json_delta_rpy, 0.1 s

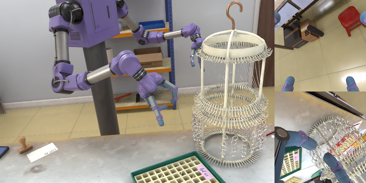R 674 -370 927, 60 18 -78, 78 9 63, 25, tips 0 -23 162, 144 0 159, 0 22 162, -143 0 160. L 668 327 898, 54 -55 -64, -72 -70 -1, 195, tips 0 110 179, 110 0 179, 0 -110 179, -110 0 179. Camera 1049 -1260 1458, -47 78 -42, 88 47 -11

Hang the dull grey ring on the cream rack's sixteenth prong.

{"right": {"position": {"x": -12.9, "y": -7.2, "z": -9.8}, "rotation": {"roll": -1.7, "pitch": 2.9, "yaw": 1.6}}}
